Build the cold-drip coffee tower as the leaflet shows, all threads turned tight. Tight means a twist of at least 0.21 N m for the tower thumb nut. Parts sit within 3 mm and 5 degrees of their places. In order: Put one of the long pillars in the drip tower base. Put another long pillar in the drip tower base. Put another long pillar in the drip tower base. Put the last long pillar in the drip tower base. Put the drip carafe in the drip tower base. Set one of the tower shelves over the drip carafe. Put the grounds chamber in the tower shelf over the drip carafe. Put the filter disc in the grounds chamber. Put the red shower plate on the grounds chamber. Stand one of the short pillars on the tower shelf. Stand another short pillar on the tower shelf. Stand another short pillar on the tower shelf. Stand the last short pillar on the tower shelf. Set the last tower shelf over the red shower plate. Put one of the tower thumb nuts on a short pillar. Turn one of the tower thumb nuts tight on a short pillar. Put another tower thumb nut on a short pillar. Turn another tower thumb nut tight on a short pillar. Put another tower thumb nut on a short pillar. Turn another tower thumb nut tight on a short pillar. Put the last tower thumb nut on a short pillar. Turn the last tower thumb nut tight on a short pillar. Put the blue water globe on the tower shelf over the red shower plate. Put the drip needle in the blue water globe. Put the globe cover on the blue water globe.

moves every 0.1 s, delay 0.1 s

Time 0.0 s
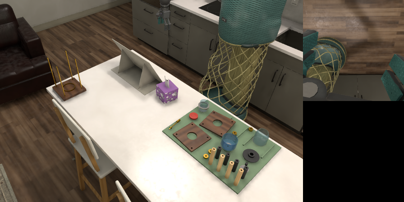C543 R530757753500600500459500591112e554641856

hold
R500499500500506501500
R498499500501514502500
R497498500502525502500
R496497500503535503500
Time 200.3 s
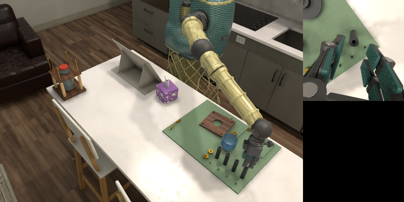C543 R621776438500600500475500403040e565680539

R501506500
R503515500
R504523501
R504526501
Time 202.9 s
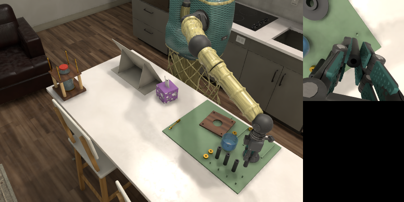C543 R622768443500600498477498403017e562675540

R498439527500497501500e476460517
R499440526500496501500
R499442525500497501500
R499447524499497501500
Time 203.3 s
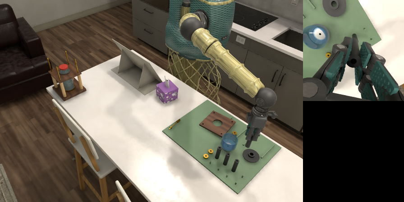C543 R622742454499600496482496402017e551656548

R499452522499497501500
R499464516500498500500
R500477510
R501490504
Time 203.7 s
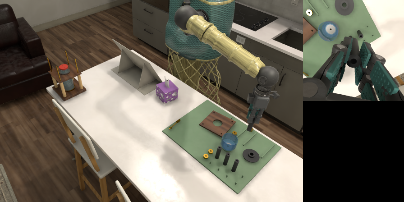C543 R621723462499600494485494401017e543645555

R501497501
hold
hold
hold
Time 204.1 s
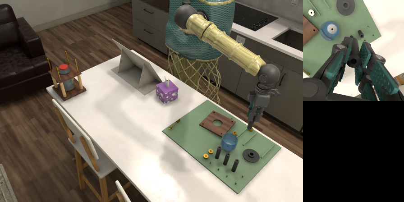C543 R621722463499600495485495401017e543644555

hold
R501500501
R501500501
hold
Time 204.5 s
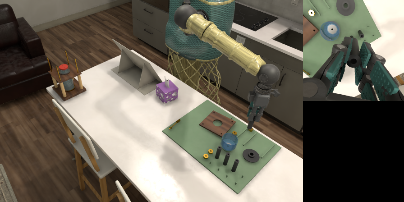C543 R621722463499600495485495401017e543644555

hold
B500500499
B500500493
B500500484
B500500476
R498499501 B500500468
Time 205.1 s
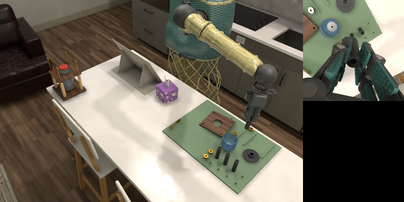C543 R616722463498600495483495402017e539644557

R498499501 B500500460
B500500453
R499499501 B500500447
B500500441
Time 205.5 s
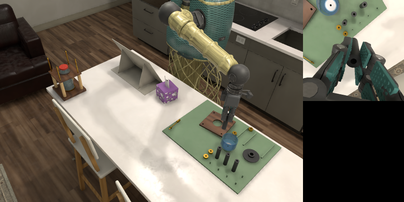C543 R585722463498600495471495404017e521644566

B500500436
R500499501 B500500431
B500500426
R500498502 B500500423
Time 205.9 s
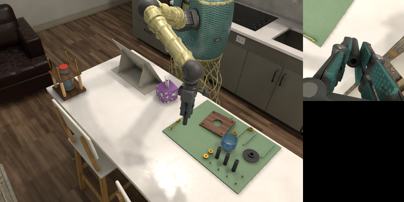C543 R537722471497600496453495412017e494644585

R500498502 B500500421
B500500420
R501499501 B500500419
B500500419
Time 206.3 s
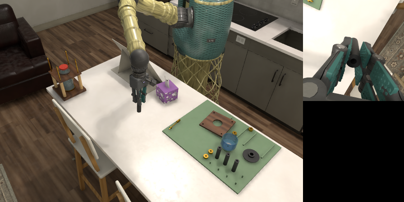C543 R480722495497600496433495426017e466644615

B500500420
R501499501500500501500 B500500422
R502499500 B500500425
B500500428
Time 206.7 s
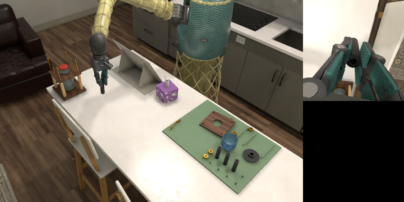C543 R430722532495600497417495444017e446644652

B500500432
B500500437
B500500443
R502499499 B500500450
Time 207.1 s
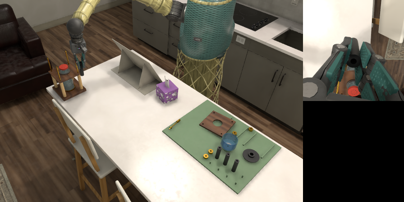C543 R396722572495600498407495463017e437644686

B500500457
R502499498 B500500464
R502499498 B500500471
B500500479
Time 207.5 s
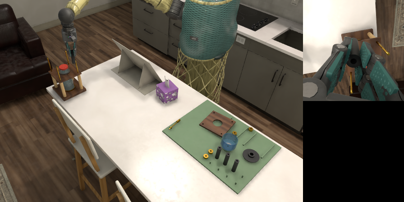C543 R379722602495600499403494476017e435644709

B500500488
R502499497
hold
hold
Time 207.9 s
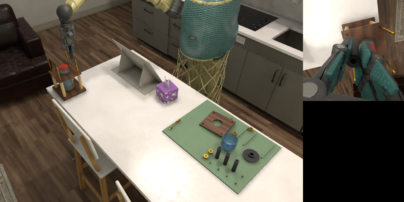C543 R375722611495600499402495480017e435644716

hold
hold
R504502509
R508505516500501500500
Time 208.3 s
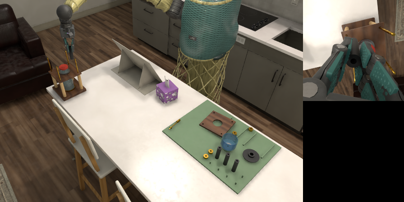C543 R375722611494600500402494480017e435643715

R508506516499501500500
R506507512
R503505505
hold
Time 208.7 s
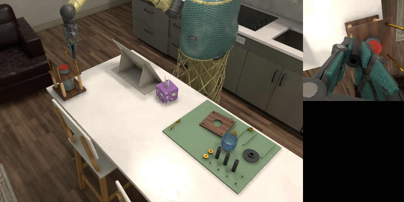C543 R378725617494600499402494481017e435643723

hold
hold
hold
hold
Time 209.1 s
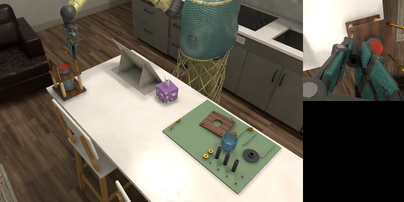C543 R378725617494600499402494481017e435643723

R500500501
R500499502
hold
R501499500
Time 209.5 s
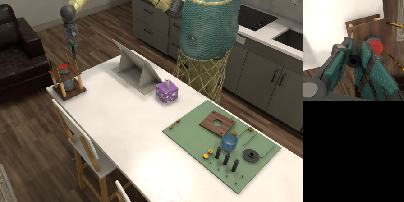C543 R378725617494600499402494481017e435643724

hold
hold
R501499499
R501499499
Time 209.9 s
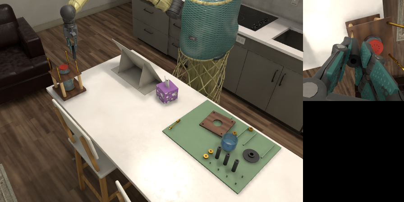C543 R377725617494600499402494481017e435643724

hold
hold
R501503499500501499500
R501506499
R502506500
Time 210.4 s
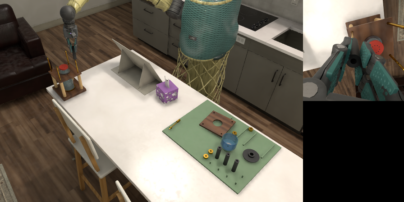C543 R378726617495600499402495482017e435644723

R503506500
R503506500
R502506500
R499507499501500497500
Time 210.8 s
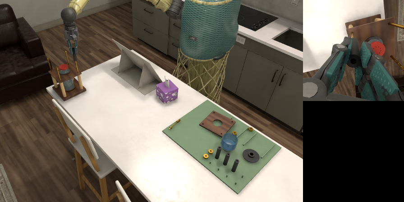C543 R378729617494600499402494482017e434644723

R497507499501500494500
R497505499
R500501500500500499500
hold
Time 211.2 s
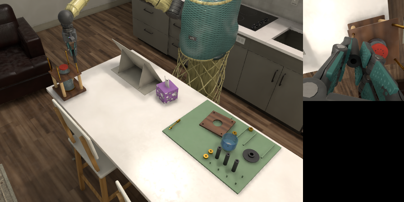C543 R376732617500600500402500482017e433648721

hold
R501499499
hold
R500500499
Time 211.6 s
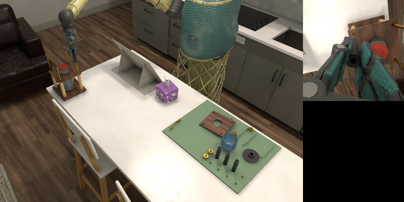C543 R377732617500600500402500482017e433647721

hold
R501499499
hold
hold
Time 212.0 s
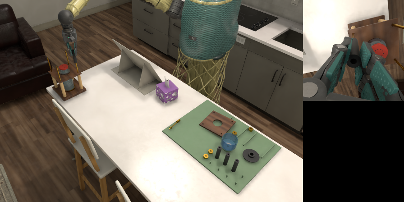C543 R377732617500600500402500482017e433648720

R501508500500500500500
R501519500
R500530500
R500536500
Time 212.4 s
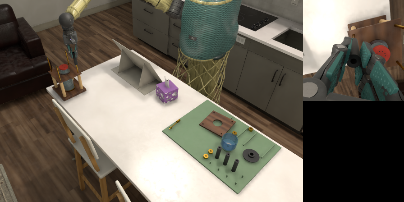C543 R377738617500600500402500482017e432649720

R501535500
R501529500
R501520500
R500513500
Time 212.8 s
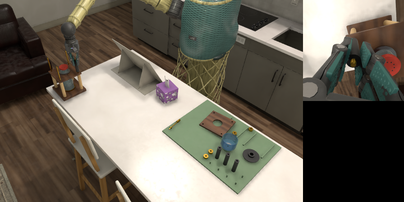C543 R377752617500600500402500482017e430654718

R500506500
hold
hold
R500500500
hold
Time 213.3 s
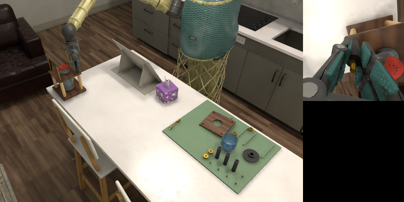C543 R377754617500600500402500482017e429655717

hold
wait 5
R501499500500500500523
hold
hold
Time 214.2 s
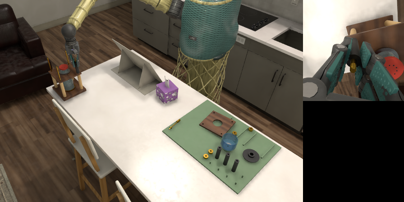C543 R377754617500600500402500482019e429655718

hold
R501498499
R501491500
R500482500
